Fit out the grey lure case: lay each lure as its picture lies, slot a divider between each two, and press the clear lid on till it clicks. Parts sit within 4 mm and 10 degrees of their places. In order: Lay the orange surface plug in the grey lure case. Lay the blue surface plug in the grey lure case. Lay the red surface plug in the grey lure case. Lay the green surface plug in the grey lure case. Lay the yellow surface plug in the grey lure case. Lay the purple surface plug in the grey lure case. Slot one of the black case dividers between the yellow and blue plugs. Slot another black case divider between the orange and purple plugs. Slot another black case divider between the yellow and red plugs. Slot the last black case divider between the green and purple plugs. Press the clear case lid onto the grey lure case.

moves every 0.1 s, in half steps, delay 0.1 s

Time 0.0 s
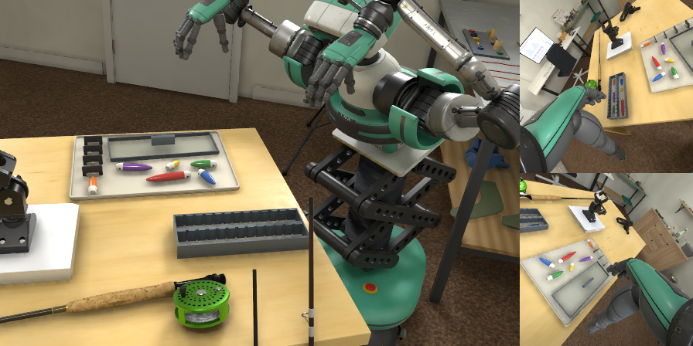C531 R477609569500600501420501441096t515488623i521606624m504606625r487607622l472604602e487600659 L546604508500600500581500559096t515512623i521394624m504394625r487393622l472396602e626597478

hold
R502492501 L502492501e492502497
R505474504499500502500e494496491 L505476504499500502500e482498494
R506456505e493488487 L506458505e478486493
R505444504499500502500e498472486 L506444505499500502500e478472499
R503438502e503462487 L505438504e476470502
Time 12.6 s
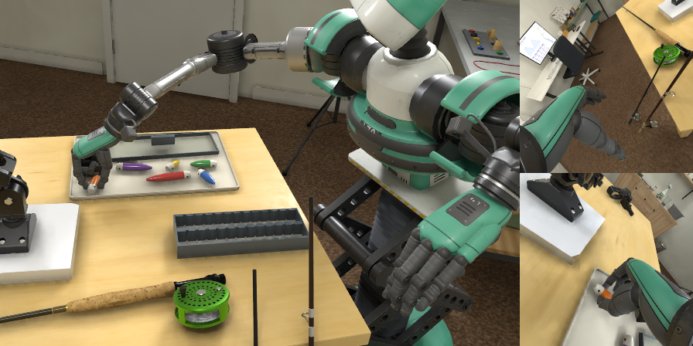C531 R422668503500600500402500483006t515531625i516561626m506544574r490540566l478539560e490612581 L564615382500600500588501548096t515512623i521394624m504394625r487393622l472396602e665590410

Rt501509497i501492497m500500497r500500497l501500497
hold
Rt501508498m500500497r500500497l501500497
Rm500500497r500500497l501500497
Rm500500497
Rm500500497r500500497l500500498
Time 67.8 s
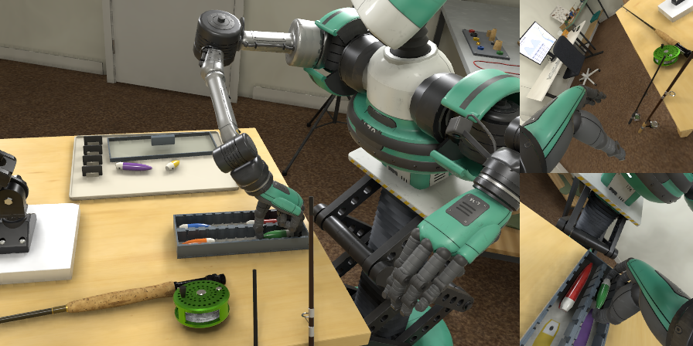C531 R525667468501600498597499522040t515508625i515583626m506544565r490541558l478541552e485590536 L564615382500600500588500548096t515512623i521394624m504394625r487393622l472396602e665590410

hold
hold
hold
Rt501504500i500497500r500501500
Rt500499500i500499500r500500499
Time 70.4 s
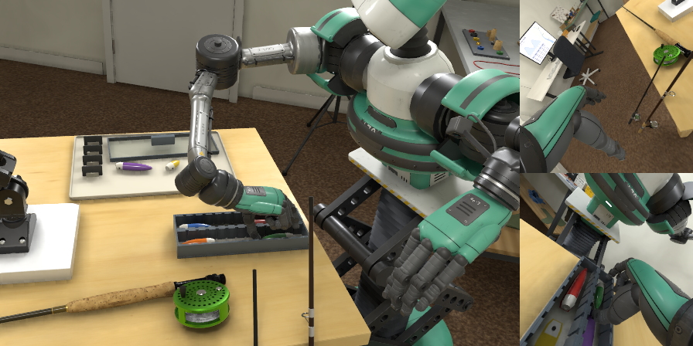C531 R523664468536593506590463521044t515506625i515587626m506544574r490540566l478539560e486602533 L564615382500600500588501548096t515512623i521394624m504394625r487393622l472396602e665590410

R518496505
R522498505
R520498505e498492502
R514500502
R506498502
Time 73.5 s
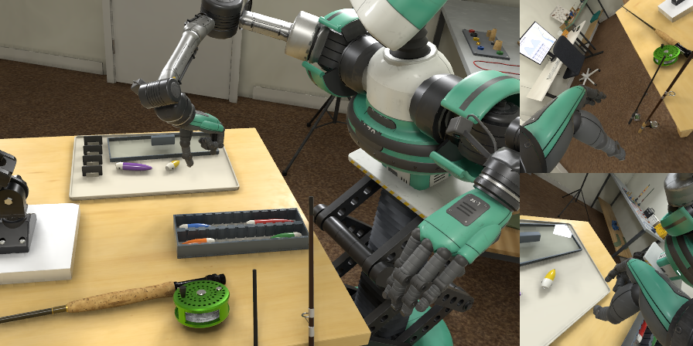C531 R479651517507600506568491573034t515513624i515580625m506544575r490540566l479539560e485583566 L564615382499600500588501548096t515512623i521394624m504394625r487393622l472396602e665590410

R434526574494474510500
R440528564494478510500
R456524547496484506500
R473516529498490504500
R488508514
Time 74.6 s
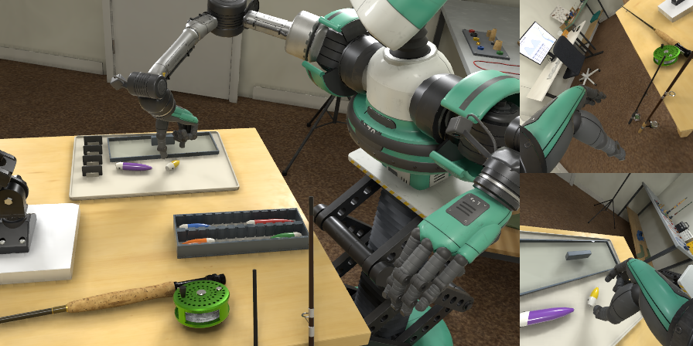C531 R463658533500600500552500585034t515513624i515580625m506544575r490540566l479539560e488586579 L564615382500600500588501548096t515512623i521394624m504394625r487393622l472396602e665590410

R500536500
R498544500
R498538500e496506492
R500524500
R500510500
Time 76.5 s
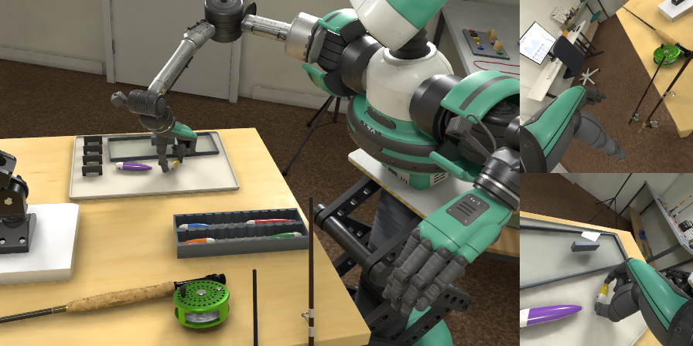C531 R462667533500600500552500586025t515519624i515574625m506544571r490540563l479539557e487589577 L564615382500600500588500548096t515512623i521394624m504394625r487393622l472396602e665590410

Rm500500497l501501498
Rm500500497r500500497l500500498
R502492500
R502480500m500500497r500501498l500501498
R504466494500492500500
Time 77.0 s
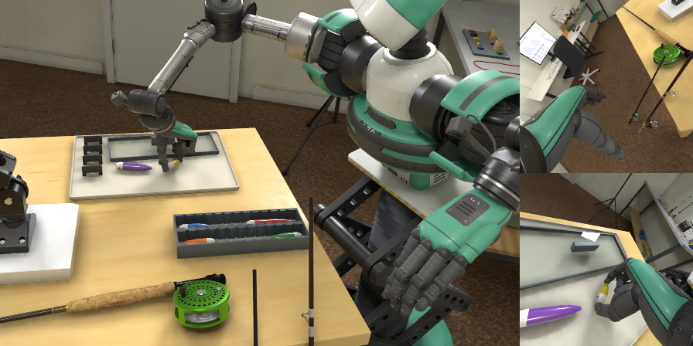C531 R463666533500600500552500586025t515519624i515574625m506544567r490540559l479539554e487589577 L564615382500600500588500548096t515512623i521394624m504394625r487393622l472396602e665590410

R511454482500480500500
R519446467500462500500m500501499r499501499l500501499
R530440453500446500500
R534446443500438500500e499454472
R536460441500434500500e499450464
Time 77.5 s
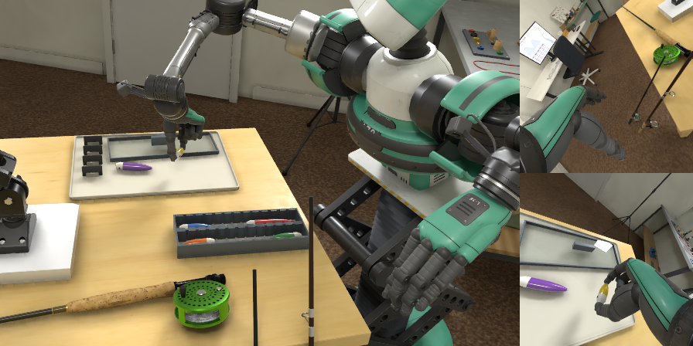C531 R467654525500600500523500597025t515519624i515574625m506545565r490542558l479541552e487584576 L564615382500600500588500548096t515512623i521394624m504394625r487393622l472396602e665590410

R536476441502434500500e497462460
R536490443502434500500e497474462
R534496443500434500500
R534498441498432500500
R536500441498432500500
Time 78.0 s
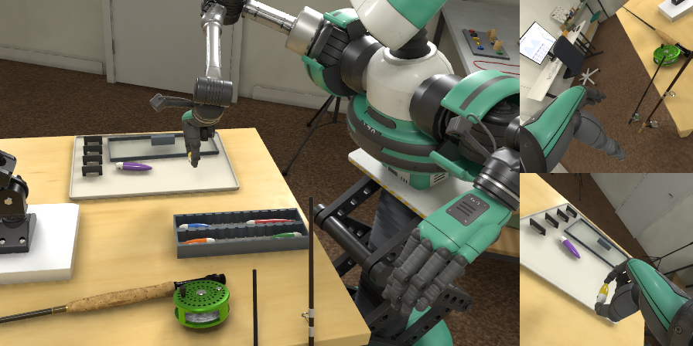C531 R476649511500600500465500594025t515519624i515574625m506545564r490542558l478541552e487575566 L564615382500600500588500548096t515512623i521394624m504394625r487393622l472396602e665590410

R536500441500434500500
R536500443500434500500
R536498443500434500500
R536500441500434500500e503484472
R536502441500434500500
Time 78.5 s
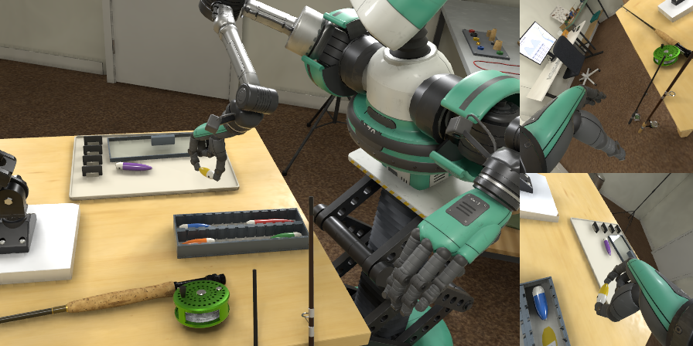C531 R486649496500600501418500557025t515519624i515574625m506545564r490542558l478541552e486572558 L564615382500600500588500548096t515512623i521394624m504394625r487393622l472396602e665590410

R534508443498432500500
R534514443498432500500
R534522445498436500500e495512484
R532528447498438500500e493518482
R527528455498448500500
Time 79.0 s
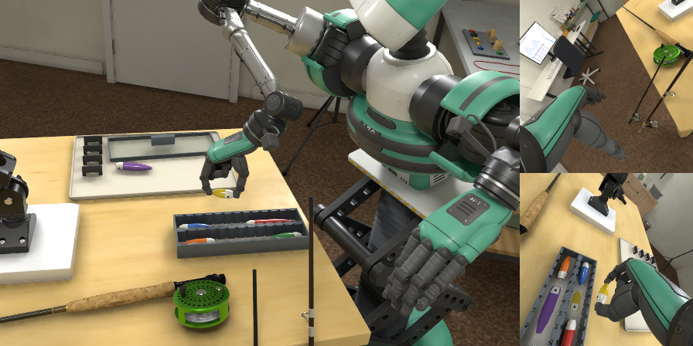C531 R496654480500600500400500496025t515519624i515574625m506545564r490542558l478541552e486572551 L564614382499600500588501548096t515512623i521394624m504394625r487393622l472396602e665590410

R519522469500464500500
R509512484500482500500
R502506494t501508499r500501500
R502502500498498500500
hold
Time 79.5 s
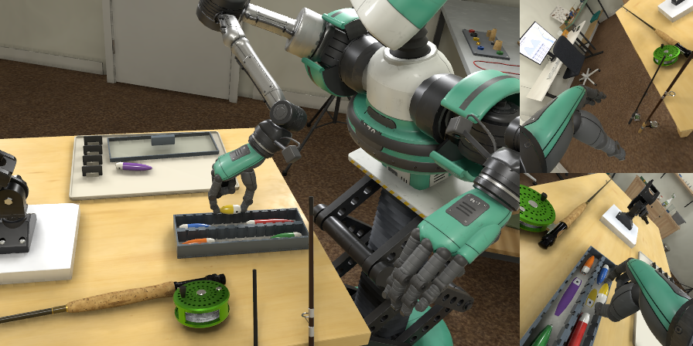C531 R499657475500600500402500478025t515520624i515574626m506545564r490542558l478541552e486574549 L564615382500600500588500548096t515512623i521394624m504394625r487393622l472396602e665590410

hold
R498502500500502500500
R498508500500504498500
R498524500500504498500
R500538500
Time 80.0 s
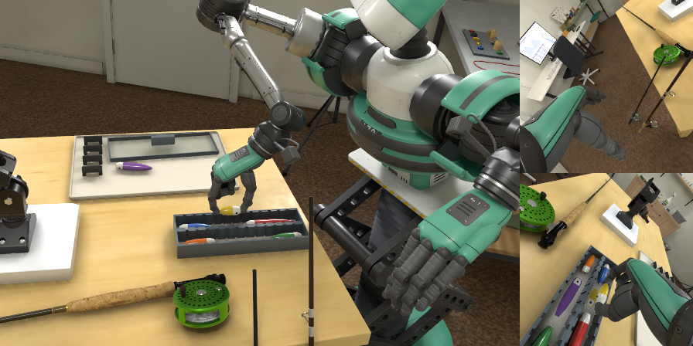C531 R499659475501600500402501480025t515520624i515574626m506545564r490542558l478541552e486575548 L564615382499600500588501548096t515512623i521394624m504394625r487393622l472396602e665590410

R500538502
R500530502
R500522500
R500518500
R500510500
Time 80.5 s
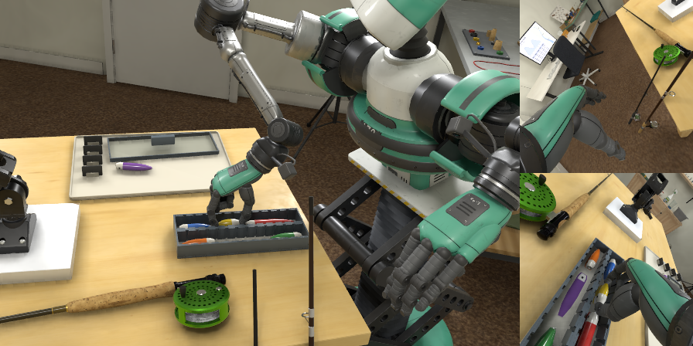C531 R499667475501600500402501480025t515520624i515574626m506545564r490542558l478541552e485579546 L564615382500600500588501548096t515512623i521394624m504394625r487393622l472396602e665590410

hold
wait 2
Rt501504499i500496499
Rt500501500i500499500
Rt500499500i500501500
Rt499498500i500502500
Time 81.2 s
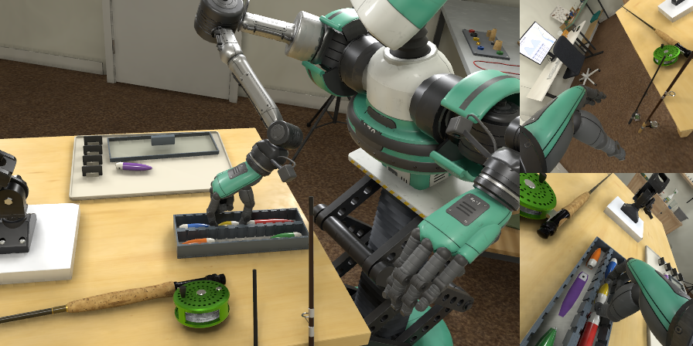C531 R499668475501600500402501480026t516519624i515575625m506545564r490542558l478541552e485580546 L564615382500600500588501548096t515512623i521394624m504394625r487393622l472396602e665590410

Rt500498500i500502500
hold
Rm500500501r500500501l500500501
Rm500499505r500498503l500500503
R500496500m500500506r500498504
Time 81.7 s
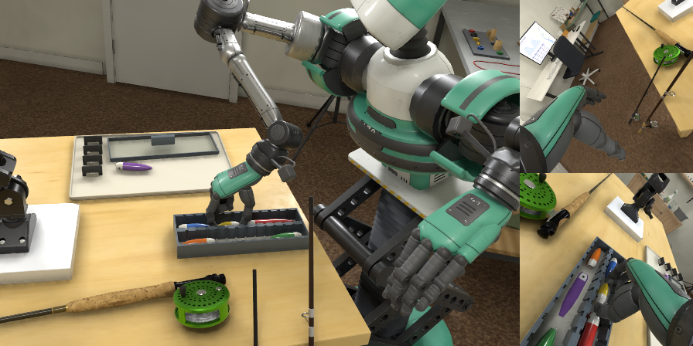C531 R499668475501600500402501480029t515517624i515577626m506545565r490542558l478541552e485580546 L564615382500600500588501548096t515512623i521394624m504394625r487393622l472396602e665590410

R500488500m500500506r500499503l501498505
R500476500m500500505r500500502l501498503
R500464500r500500502l500499502
R502460500m500499502r500500502l500500502
R502466500r500500502
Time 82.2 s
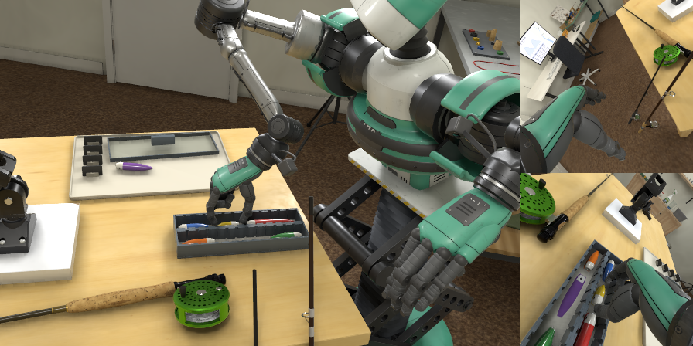C531 R499662475501600500402501480029t515517625i515577626m506544573r490540563l478540557e485576548 L564615382500600500588500548096t515512623i521394624m504394625r487393622l472396602e665590410

R500480502m500500501r500500502
Rr500500502
R500498500l501499501
hold
hold
R492494508t500495500i500505500
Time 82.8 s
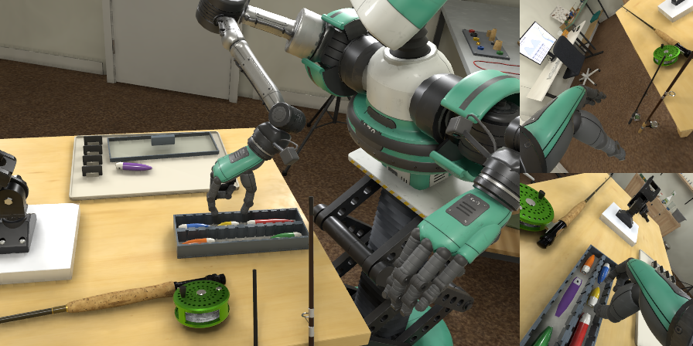C531 R499659475501600500402501480029t515517625i515577626m506544574r490540566l479539560e486575549 L564615382500600500588500548096t515512623i521394624m504394625r487393622l472396602e665590410

R481488517500502500500t500489500i500511500
R463480535t500484500i500516500
R448472550500504500500t500482500i500517500
R434470564500504500500t500486500i500513500
R426474570500504500500e523498601
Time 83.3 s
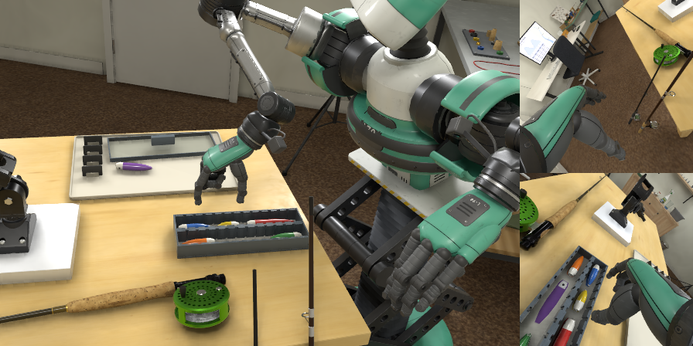C531 R492655481501600500402501482052t515501625i515593626m506544574r490540566l479539560e486574560 L564615382499600500588500548096t515512623i521394624m504394625r487393622l472396602e665590410

R424482574500504502500e527508601
R424490574500506502500
R422494574e531538591
R422500574502506500500e529548581 L500502500500500498500
R422502574500506500500e534550573 L500500500
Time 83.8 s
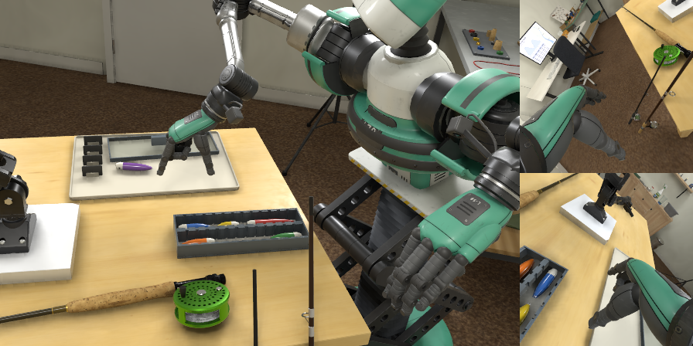C531 R472651499501600500401501486064t515493625i515600625m506544574r490540566l479539560e492578586 L564615382499600500588501548096t515512623i521394624m504394625r487393622l472396602e665590410

R422502574500506502500e538542563
R424510574500504502500
R424514572502504502500
R430522568502506500500
R436524560
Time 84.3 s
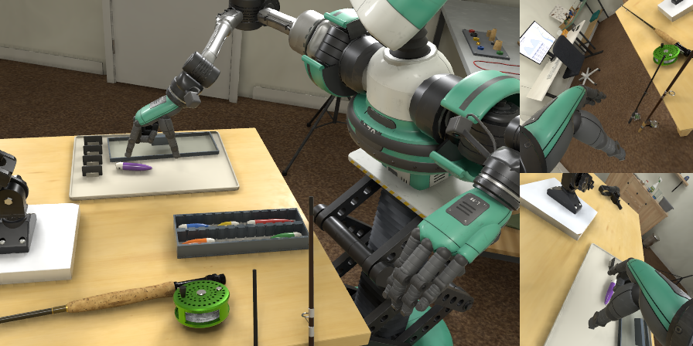C531 R449653519501600500400501490064t515493625i515600625m506544574r490540566l479539560e501589602 L564615382500600500588500548096t515512623i521394624m504394625r487393622l472396602e665590410

R455520543500504502500
R473512525
R488504512
hold
hold
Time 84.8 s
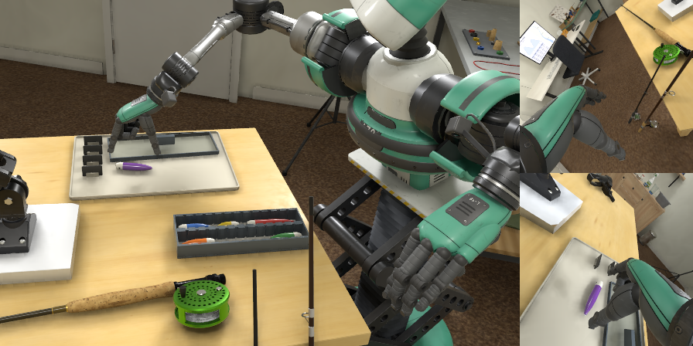C531 R440657527500600500400500493064t515493625i515600625m506544574r490540566l479539560e503591604 L564615382500600500588500548096t515512623i521394624m504394625r487393622l472396602e665590410

hold
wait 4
R500508500500504500500
R500520500500508500500
R500538500500508500500
R500548500500506500500
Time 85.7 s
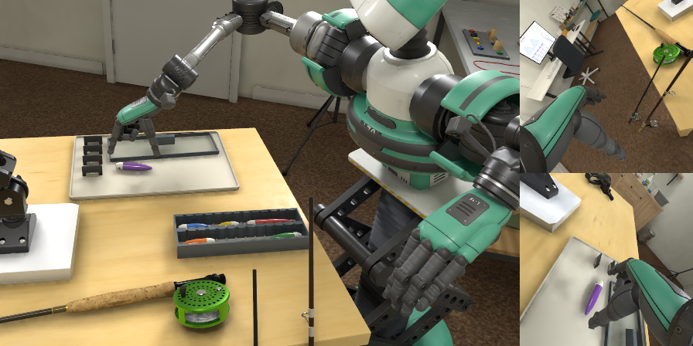C531 R440660527500600500400500496064t515493625i515600625m506544574r490540566l479539560e502591603 L564615382500600500588500548096t515512623i521394624m504394625r487393622l472396602e665590410

R500544500
R500530500
R500514500
hold
hold
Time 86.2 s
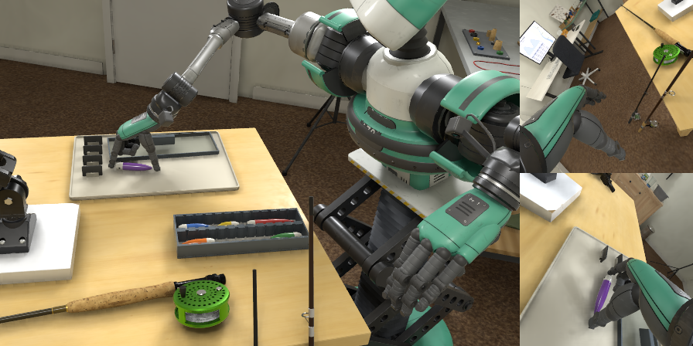C531 R440668527500600500400500498064t515493625i515600625m506544574r490540566l479539560e500592601 L564615382500600500588500548096t515512623i521394624m504394625r487393622l472396602e665590410

Rt500501500i500498500
Rt500504500i500496500
Ri500496500
Rt500503500i500496500
Rt500503500i500496500
Rt500503500i500496500
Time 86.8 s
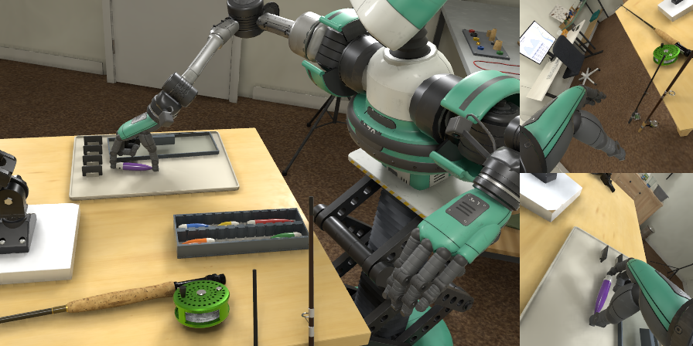C531 R440668527500600500400500498057t515497625i515595626m506544574r490540566l479539560e500592601 L564615382500600500588500548096t515512623i521394624m504394625r487393622l472396602e665590410

Rt500501500i500499500
Rt500506501i500494501m500500498r500500498l500501498
Rt500507501m500500497r500500497l501500497
Rt500508501i500492501m500500497
Rm500500497r500500497l501500497
Rm500500497r500500497
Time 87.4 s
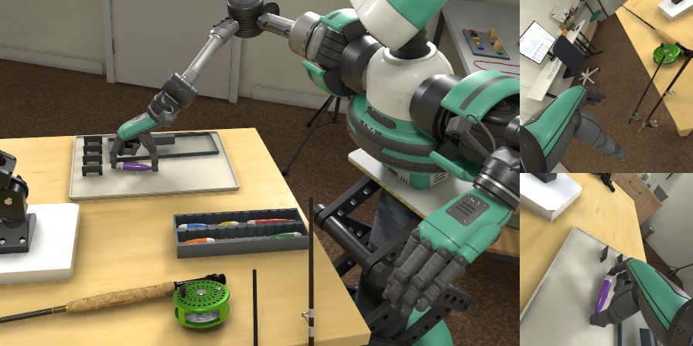C531 R440668527500600500400500498055t515499625i515593626m506544571r490540563l479539557e500592601 L564615382500600500588500548096t515512623i521394624m504394625r487393622l472396602e665590410

Rm500500497l500500498
R502498500m500500497r500500497l500500498
R502488500
R502474500m500500497r500501498l500501498
R508464492
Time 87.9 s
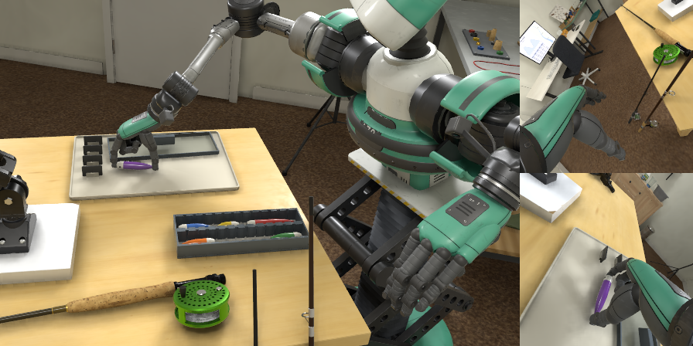C531 R441666527500600500400500498055t515499625i515593626m506544567r490540559l479540554e501592602 L564615382500600500588500548096t515512623i521394624m504394625r487393622l472396602e665590410

R519458481
R535450463500496500500m500501499r500501499l500501499
R552444448
R564448434500494500500
R572460426500494500500
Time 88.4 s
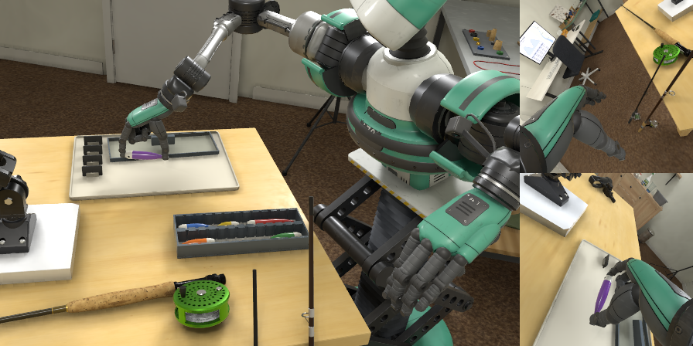C531 R451653517499600500400499495056t515499625i515593626m506545565r490541558l478541552e499589600 L564615382500600500588500548096t515512623i521394624m504394625r487393622l472396602e665590410

R576476424500494498500
R577486422500494498500e464472443
R577494422500492498500e462474431
R577498420500492500500e462478423
R579502420500494500500e463484417
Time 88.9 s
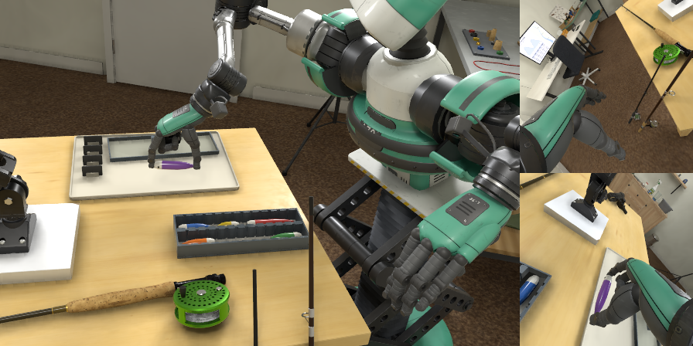C531 R471650498500600501401500489056t515499625i515593626m506545565r490541558l478541552e490583584 L564615382500600500588500548096t515512623i521394624m504394625r487393622l472396602e665591410

R579498420498494500500e469478409
R581504423500492498500e473484403
R577504422500492498500e479490399
R577512422500494498500e485496391
R576520424498494500500
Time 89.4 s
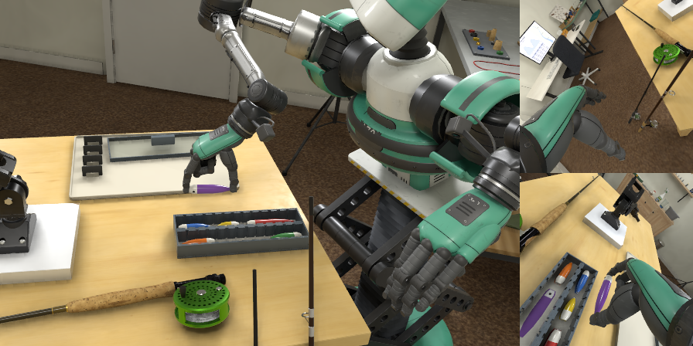C531 R492651478500600501401500484056t515499625i515593626m506545565r490541558l478541552e484580558 L564615382500600500588500548096t515512623i521394624m504394625r487393622l472396602e665590410

R570524428498494500500
R562530438500494500500
R546524453
R529516473
R512506488498498500500
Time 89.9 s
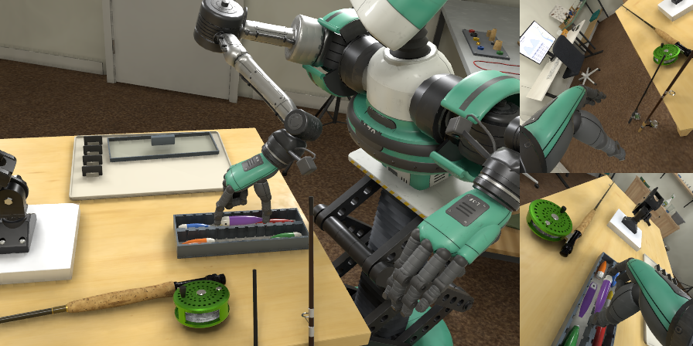C531 R506657464500600501402500480056t515499625i515593626m506545565r490541558l478541552e486583537 L564615381500600500588500548096t515512623i521394624m504394625r487393622l472396602e665590410

hold
hold
hold
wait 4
R500500502
hold
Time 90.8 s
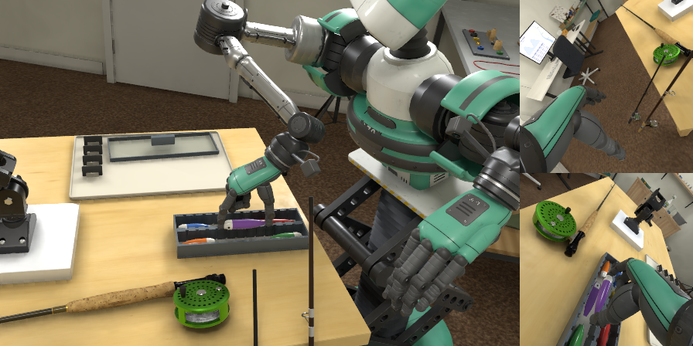C531 R506657464500600500402500479056t515499625i515593626m506545565r490541558l478541552e486583537 L564615382500600500588500548096t515512623i521394624m504394625r487393622l472396602e665590410

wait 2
R498504500502500498500
R498510500
R500526500
R500538500
R500538500500498500500
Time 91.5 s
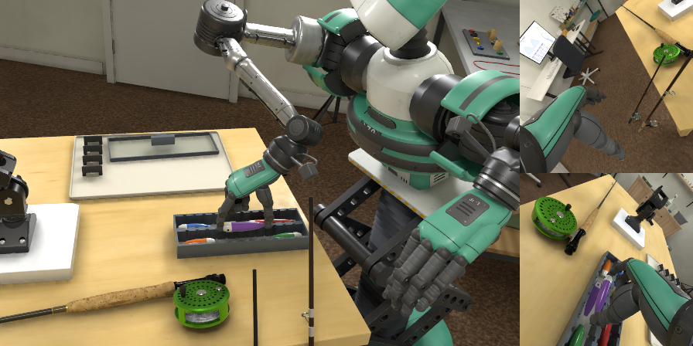C531 R506661464501600501402501479056t515499625i515593626m506545565r490541558l478541552e485586536 L564615382500600500588500548096t515512623i521394624m504394625r487393622l472396602e665590410

R500528500
R500520500
R500514502
R500508502
hold
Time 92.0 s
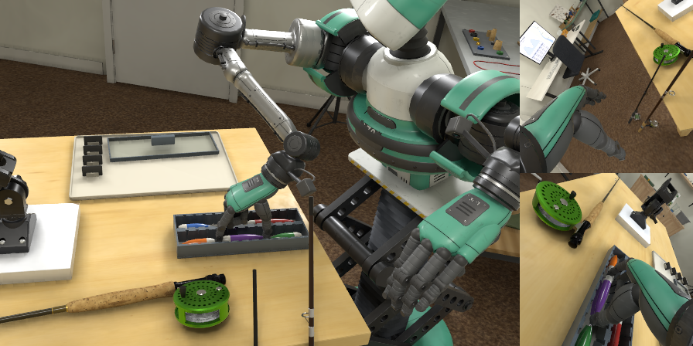C531 R506668464501600501402501478056t515499625i515593626m506545565r490541558l478541552e485588535 L564615382500600500588500548096t515512623i521394624m504394625r487393622l472396602e665590410

hold
hold
Rt499504500i500497500
Rt501500500i500499500
Rt500499500i500501500
Rt500498500i500501500
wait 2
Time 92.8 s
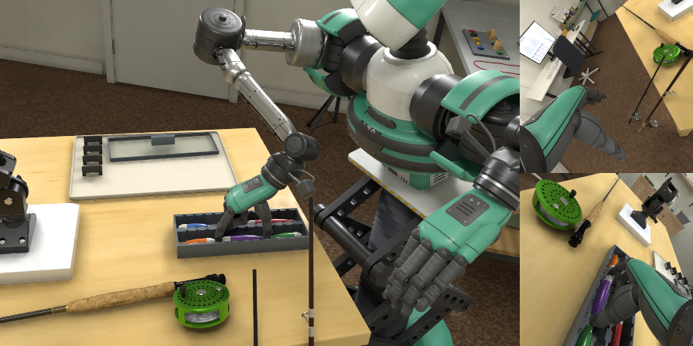C531 R506668464501600501402501478058t515497624i515595625m506545565r490541558l478541552e485588535 L564615382500600500588500548096t515512623i521394624m504394625r487393622l472396602e665590410

hold
Rt500501500i500502500m500499504r500500503l500499503
R502496500t500501500m500500506r500500504l500499504
R502488500t500499500i500502500m500500506r500499503l500499503
R500476500t500499500m500499505r500500502l500500502
R500464500m500499504r500500502l500500502
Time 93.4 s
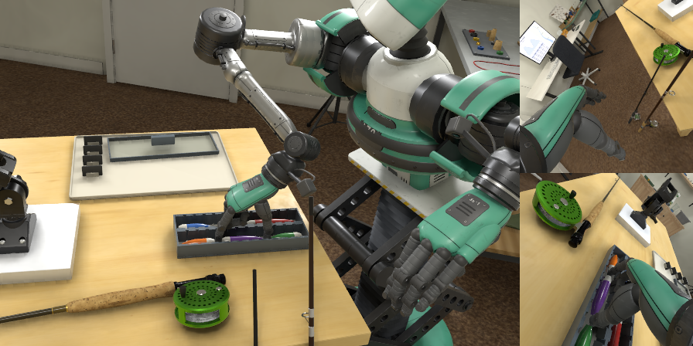C531 R506666464501600501402501478060t515496624i515597625m506545571r490541561l478540556e485587535 L564615382500600500588500548096t515512623i521394624m504394625r487393622l472396602e665590410

R500460500r500500502
R500466500
R500480500r499500502l500500502
hold
R500498500r500500502l501500501
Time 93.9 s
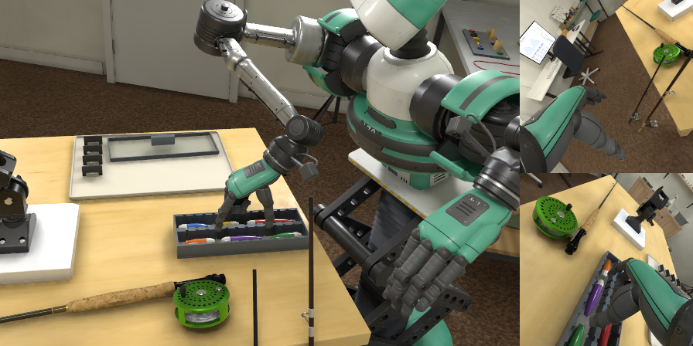C531 R506659464501600501402501478060t515496624i515597625m506543574r490541564l478540558e485584537 L564615382500600500588500548096t515512623i521394624m504394625r487393622l472396602e665590410

Rl501499501
hold
R496496504500504500500t500505500i500494500r500499501
R488492510500508500500t500511500i500489500
R473484521500514500500t500511500i500488500
R455474533500522502500t500511500i500489500
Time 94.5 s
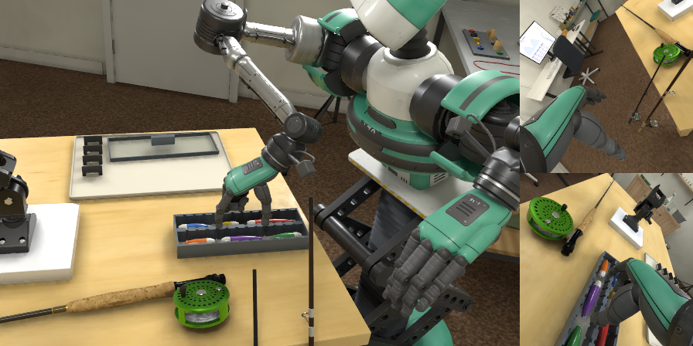C531 R504657466501600501401501484046t515505625i515587625m506544574r490540566l479539560e485583539 L564615382500600500588500548096t515512623i521394624m504394625r487393622l472396602e665590410

R441468544500530502500t500511500i500488500
R432470550500536502500t500511500i500488500
R430476552500538502500t500510500i500488500
R428482552500538502500t500509500i500488500
R428490552500538502500t500509500i500494500
